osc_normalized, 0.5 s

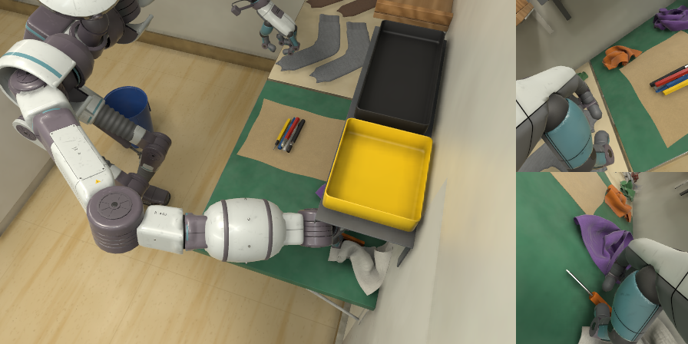R 975 -218 811, 37 0 -93, 11 99 4, 12, tips 24 35 133, 26 81 136, 9 54 93. L 621 290 956, 1 0 -100, -100 1 -1, 11, tips 24 -36 133, 26 -80 135, 9 -54 93. Base. Camera 931 -805 1918, -19 53 -83, 95 32 -1

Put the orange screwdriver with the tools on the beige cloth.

[0.041, -0.006, -0.049, 0.000, 0.000, 0.000, 0.80, 0.000, 0.000, 0.000, 0.000, 0.000, 0.000, 0.000, 0.000, 0.000, 0.000, 0.000, 0.000, 0.000, 0.000, 0.000, 0.82, 0.000, 0.000, 0.000, 0.000, 0.000, 0.000, 0.000, 0.000, 0.000, 0.000, 0.000, 0.000]
